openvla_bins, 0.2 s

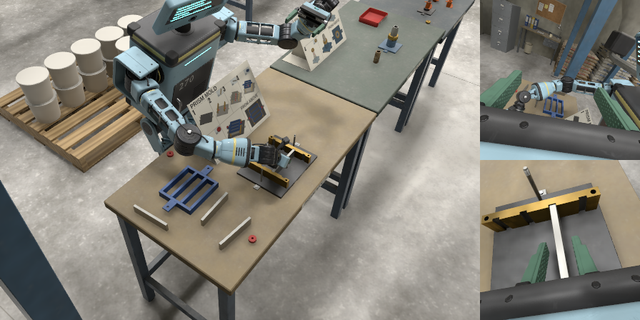R 191 -4 1897, 43 7 90, 80 44 -42, 36. L 233 -508 1678, -59 63 -51, -80 -53 28, 110. Base. Camera 2278, 1 -69 -73

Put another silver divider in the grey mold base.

119 124 99 129 138 137 83 128 128 128 128 128 128 255 128 128 128
